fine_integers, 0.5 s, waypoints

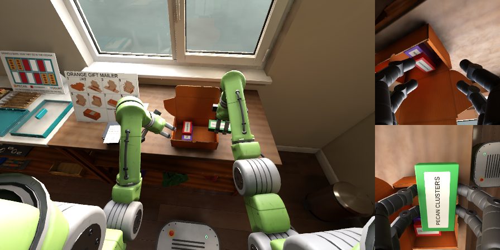R 559 -112 160, 4 0 -100, -100 6 -4, 49, tips 18 -32 146, 18 33 146, -18 33 146, -18 -32 146. L 505 151 186, 47 -19 -86, 48 87 8, 64, tips 18 40 147, 18 -40 147, -18 -39 147, -18 39 147. Base. Head 5 51. Camera 109 7 708, 63 6 -78, 9 -100 0
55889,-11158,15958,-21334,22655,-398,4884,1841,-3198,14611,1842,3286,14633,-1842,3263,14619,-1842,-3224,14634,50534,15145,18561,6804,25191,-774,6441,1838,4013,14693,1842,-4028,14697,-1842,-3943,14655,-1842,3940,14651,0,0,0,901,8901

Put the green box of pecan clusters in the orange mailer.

57696,-3470,11392,-22155,22318,10,3387,1841,-1903,14276,1842,1326,14107,-1842,1312,14150,-1842,-1375,14166,50551,15203,18554,6810,25182,-792,6405,1838,4073,14689,1842,-4001,14694,-1842,-3894,14628,-1842,3890,14621,-14,-14,-5,877,8894
